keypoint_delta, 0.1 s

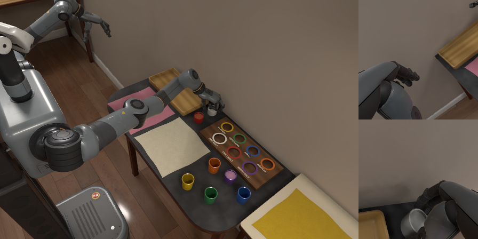R 205 933 940, 11 99 -2, 97 -11 -20, 53, tips 17 11 124, 27 81 125, 6 80 125, -13 40 67. L -370 693 1165, 0 100 0, -82 0 -58, 96, tips 17 13 122, 29 -106 123, 6 -107 125, -18 -107 121. Base. Camera 965, 3 74 68, 100 -4 0

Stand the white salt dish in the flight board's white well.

R499500500507499498493501501t500504500i500495500m500498500r500501500 L499500500 B500500500
